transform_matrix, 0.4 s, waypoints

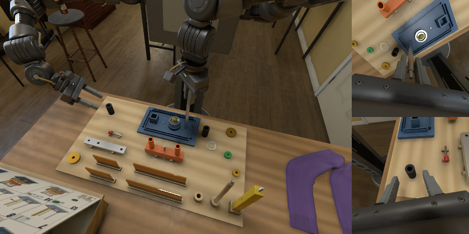R 429 -304 885, -19 72 -67, 97 26 1, 53. L 417 72 1006, 0 0 -100, -73 -68 0, 18. Base. Camera 829 128 1442, -59 -14 -80, -26 96 2
right matrix: -0.176 0.966 -0.187 0.429 0.646 0.257 0.719 -0.304 0.743 0.006 -0.670 0.885; gripper: 0.053
left matrix: 0.679 -0.734 0.001 0.417 -0.734 -0.679 -0.001 0.072 0.001 0.000 -1.000 1.006; gripper: 0.018
base: 0.000 0.000 0.000

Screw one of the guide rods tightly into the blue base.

right matrix: -0.176 0.966 -0.188 0.429 0.646 0.257 0.718 -0.304 0.743 0.005 -0.670 0.884
left matrix: 0.683 -0.731 0.000 0.417 -0.731 -0.683 -0.001 0.072 0.001 0.000 -1.000 1.006; gripper: 0.000
